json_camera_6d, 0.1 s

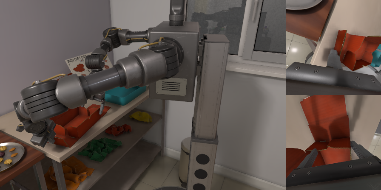R -296 78 1293, -24 87 42, 92 35 -18, 108. L -421 212 1025, 0 55 84, 27 -81 53, 0. Base. Camera 649, -1 -92 -40
{"right": {"position": [-0.296, 0.078, 1.293], "rotation": [0.308, -0.343, 0.887, 0.919, 0.347, -0.185], "gripper": 0.108}, "left": {"position": [-0.421, 0.212, 1.025], "rotation": [-0.963, -0.224, 0.147, 0.268, -0.805, 0.529], "gripper": 0.000}, "base": [0.000, 0.000, 0.000]}

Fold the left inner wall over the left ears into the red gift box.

{"right": {"position": [-0.302, 0.090, 1.300], "rotation": [0.311, -0.336, 0.889, 0.922, 0.334, -0.196], "gripper": 0.106}, "left": {"position": [-0.424, 0.228, 1.031], "rotation": [-0.960, -0.256, 0.114, 0.276, -0.790, 0.547], "gripper": 0.040}, "base": [0.000, 0.000, -0.001]}
